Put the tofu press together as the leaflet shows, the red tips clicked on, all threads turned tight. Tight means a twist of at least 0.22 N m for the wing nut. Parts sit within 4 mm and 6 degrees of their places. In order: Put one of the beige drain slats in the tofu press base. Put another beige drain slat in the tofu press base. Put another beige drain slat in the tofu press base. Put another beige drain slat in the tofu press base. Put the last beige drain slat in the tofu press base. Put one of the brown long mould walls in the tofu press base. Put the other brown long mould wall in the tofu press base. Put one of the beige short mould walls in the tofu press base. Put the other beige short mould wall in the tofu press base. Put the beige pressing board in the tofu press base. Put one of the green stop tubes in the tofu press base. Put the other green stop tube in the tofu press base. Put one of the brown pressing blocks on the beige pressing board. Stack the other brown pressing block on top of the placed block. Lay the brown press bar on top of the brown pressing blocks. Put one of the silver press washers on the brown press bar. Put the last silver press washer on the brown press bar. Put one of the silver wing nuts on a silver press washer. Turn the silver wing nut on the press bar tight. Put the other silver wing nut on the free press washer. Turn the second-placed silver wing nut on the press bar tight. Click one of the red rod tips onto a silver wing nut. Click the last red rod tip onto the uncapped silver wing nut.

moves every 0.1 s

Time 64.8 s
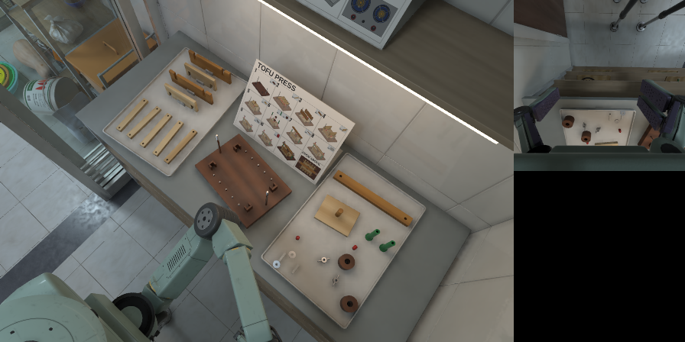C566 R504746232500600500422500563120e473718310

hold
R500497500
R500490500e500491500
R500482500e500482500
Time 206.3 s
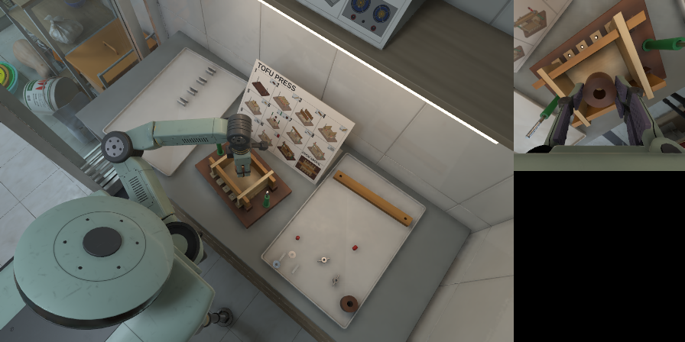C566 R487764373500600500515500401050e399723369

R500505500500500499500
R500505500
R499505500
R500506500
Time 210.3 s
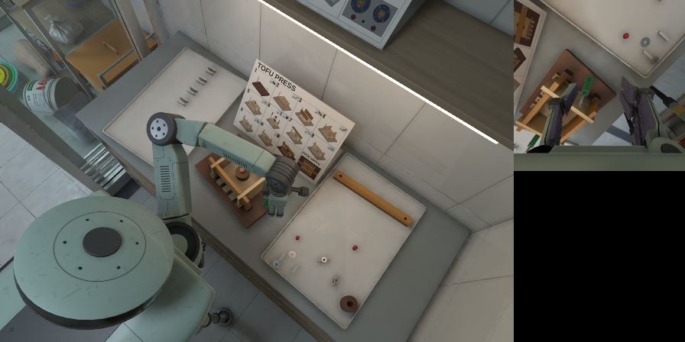C566 R516756337500600501489501401070e440709377

R539515450499511500500e571512503
R539516450499510500500e570509495
R540516450499510499500e566502486
R538515452500511499500e566511483
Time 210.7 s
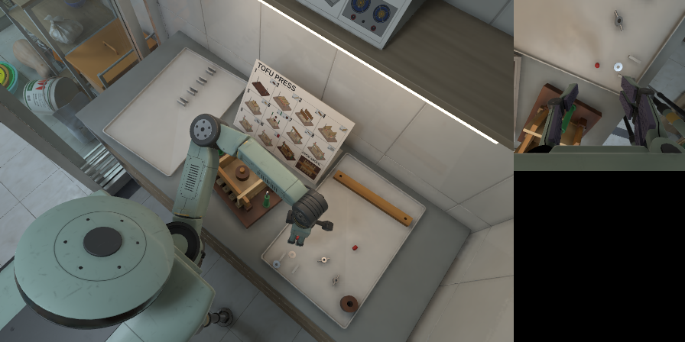C566 R535763314500600500472500404070e469711375

R539515450500511499500e568518479
R539515452499510499500e560514474
R539515451499511499500e555509468
R538515451500511499500
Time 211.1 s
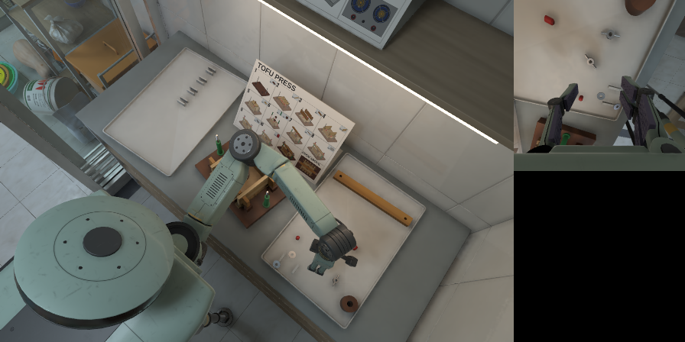C566 R552769293499600500457500410070e497717364

R539516450500511499500
R539515451500510499500
R537515453500510499500
R535515456499510499500
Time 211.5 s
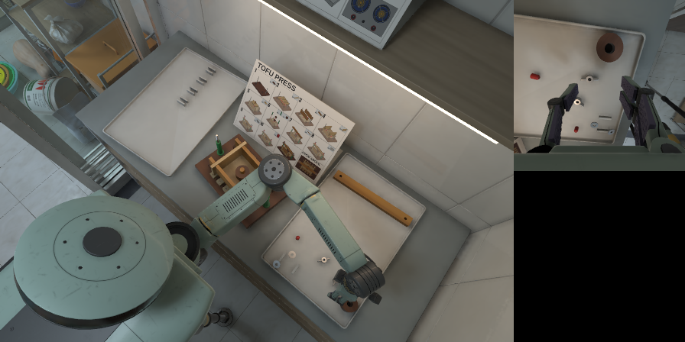C566 R568776271499600501443500418070e517720344

R528515465499508499500
R516517480
R507516492500502498500
R503509498
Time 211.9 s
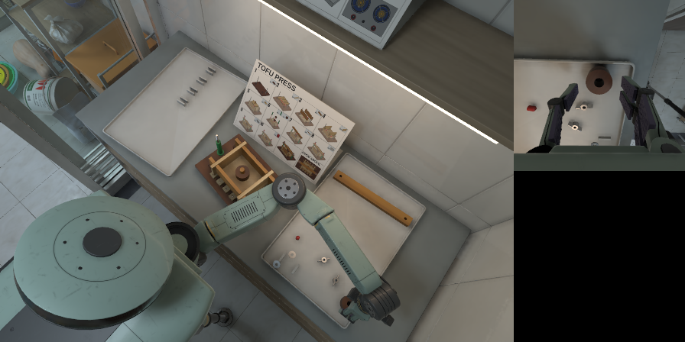C566 R576782261500600500437500422070e524724335

R501503500
hold
hold
hold
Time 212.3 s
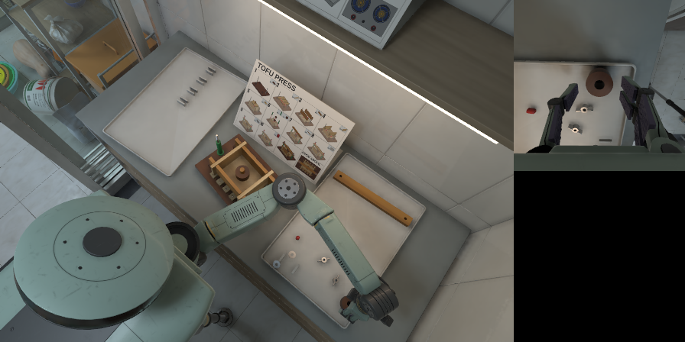C566 R576783261500600500437500423070e524724335

R500509501
R500517501
R500520501
R500517500
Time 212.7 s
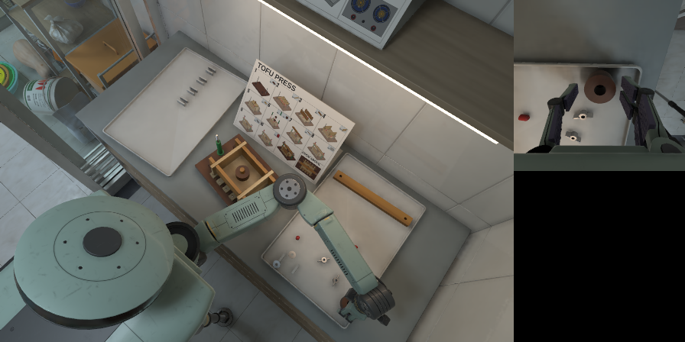C566 R576789262500600500437500423070e524727335

R500510500
hold
hold
R499500500500500500473
hold
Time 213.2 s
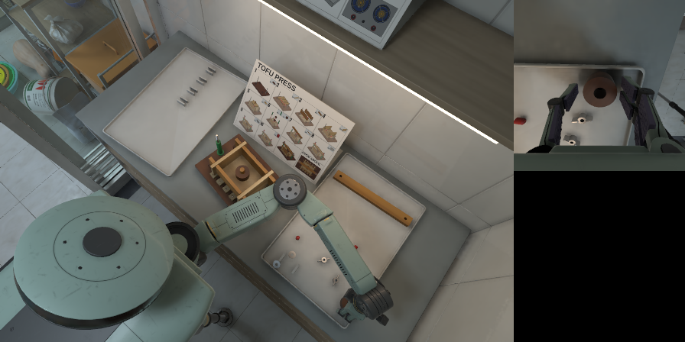C566 R576791262500600500437500423070e524728336

hold
hold
hold
hold
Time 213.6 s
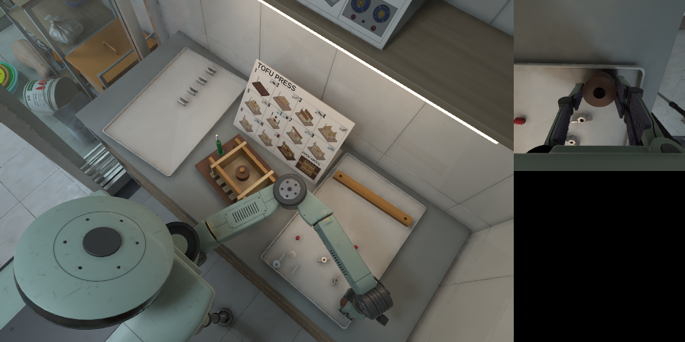C566 R576791262500600500437500423050e524728336

hold
hold
R500500500500500500490
hold
hold
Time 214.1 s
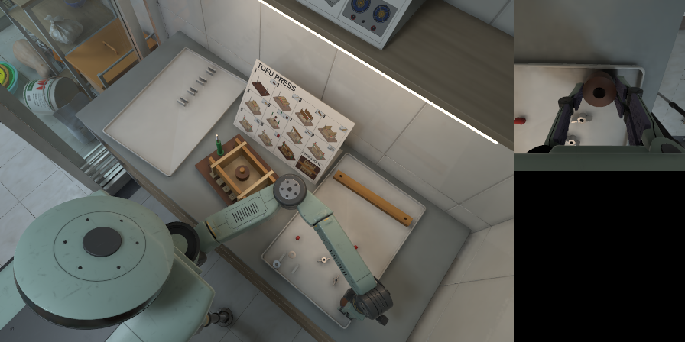C566 R576791262500600500437500422050e524728336

hold
hold
R500490502
R500481506
R496479522
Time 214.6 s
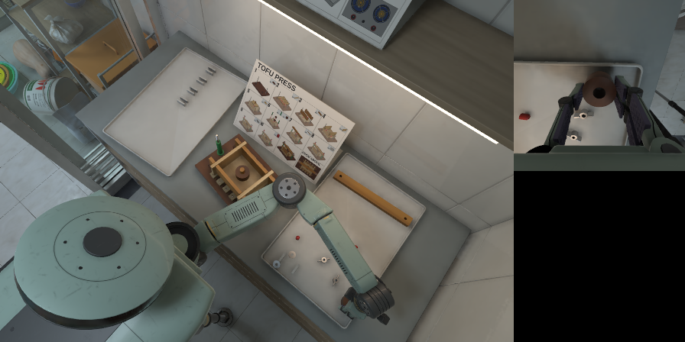C566 R576787263500600500437500422050e524726336

R493483540
R490485553
R487487559
R485488559
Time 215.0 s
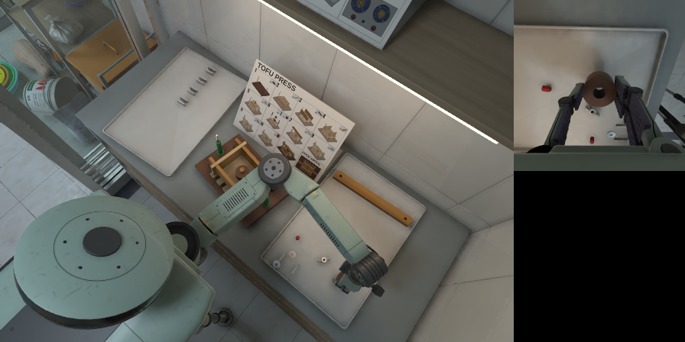C566 R572781284501600500437500422050e512723352

R484488559e463498537
R482487559e462500534
R480487558
R478488555
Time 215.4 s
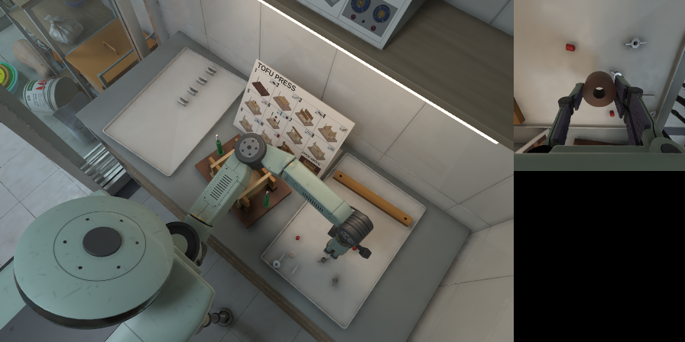C566 R564775309501600500437500423050e495722367

R475487556
R472487555
R469487553
R466487549
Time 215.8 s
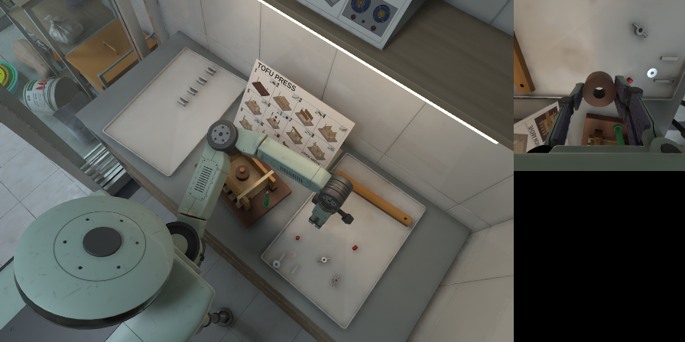C566 R552769332501600500437500423050e474722377

R462487547
R458487542
R453487540e441490504
R450487534e439488499
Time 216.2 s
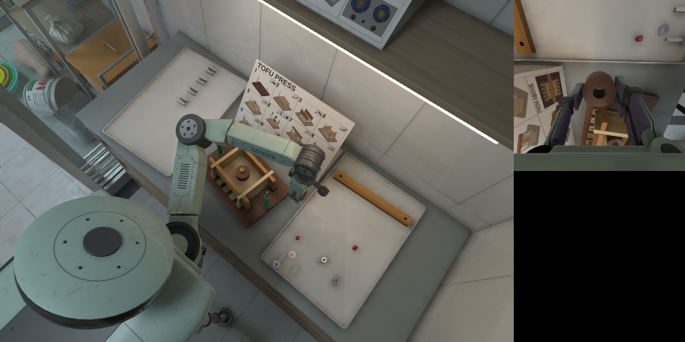C566 R533764351501600500437501423050e449721382

R448487528
R445488526e440497492
R445489525e438491485
R445488524e441496482
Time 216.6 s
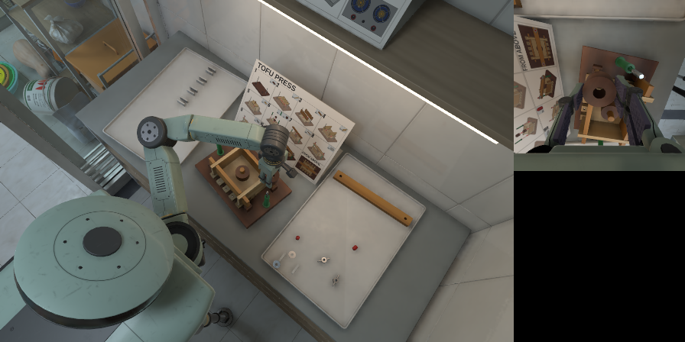C566 R513759362501600500437501423050e422718378

R446490524e445497478
R453501521e450496476
R462512517
R479519509
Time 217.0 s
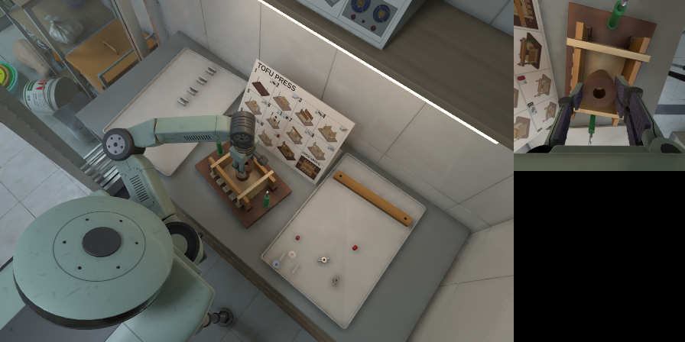C566 R489758372501600500437501423050e401719369

R492519504
R499511501
hold
hold
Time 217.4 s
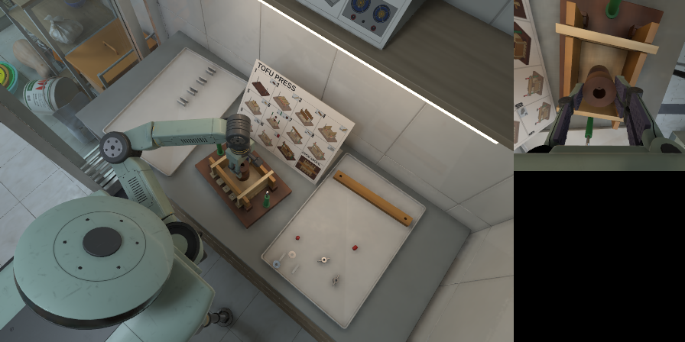C566 R487764373500600500437500423050e399722368

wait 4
R500501500
R500503500
R500505499
R500505499
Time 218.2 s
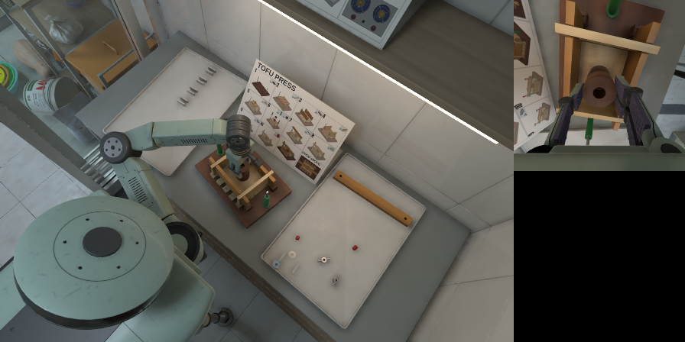C566 R487765373500600500437500423050e399723369

R500505500
R500505500
R500505500
R500505500
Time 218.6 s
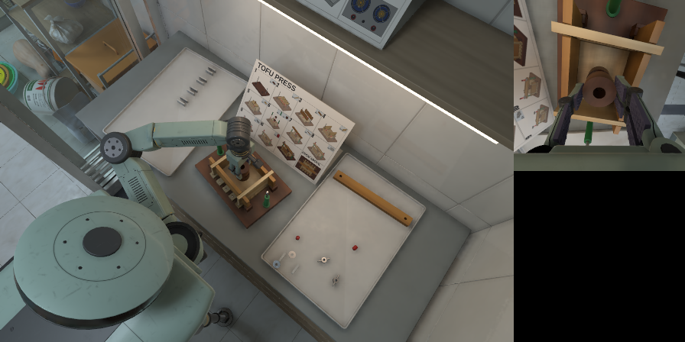C566 R487767373500600500437500422050e398724369

R500505500
R500505500
R500505500
R500505500
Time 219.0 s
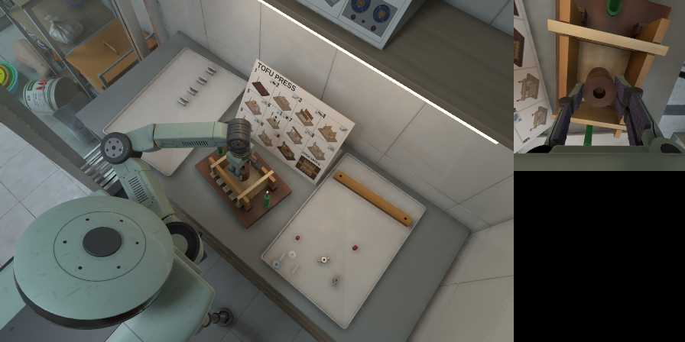C566 R487769373500600500437500423050e398725369

R500505500
R500504500
R500503500
hold
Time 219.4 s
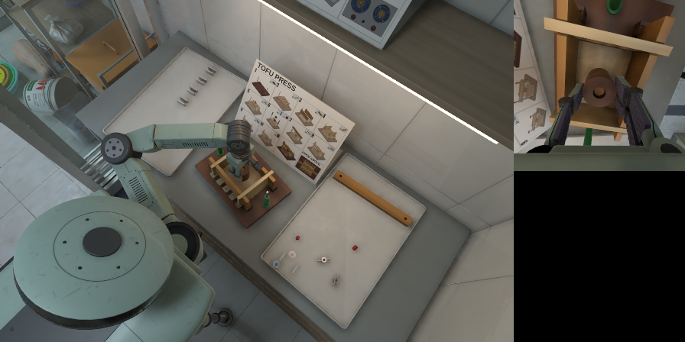C566 R487771373501600500437500422050e398725369

hold
R500500500
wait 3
R500500500500500500510
hold
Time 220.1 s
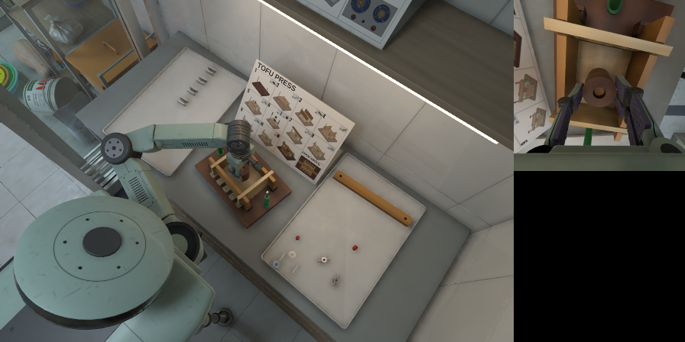C566 R487771373500600500437500422051e398725369

hold
hold
R500497500
R500488500
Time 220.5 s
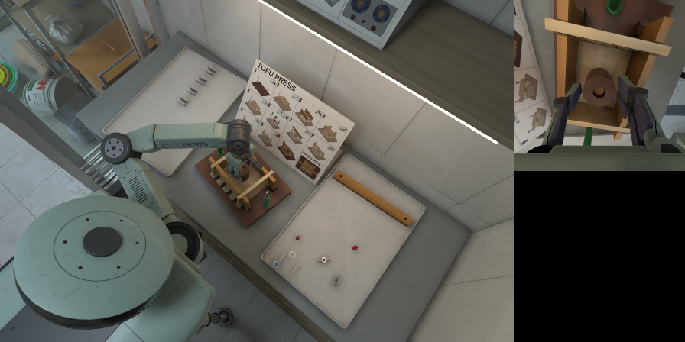C566 R487770373500600500437500422060e398725369

R503478499500500500496
R510470498
R523473497
R542489494
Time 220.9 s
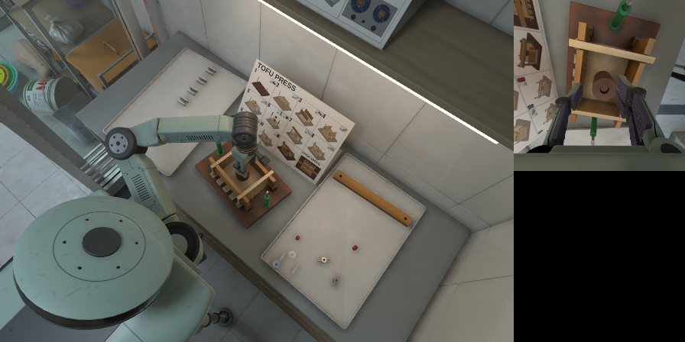C566 R492759372501600500437501422056e404719370

R556505491
R564510490500499500500
R562510491
R561510491
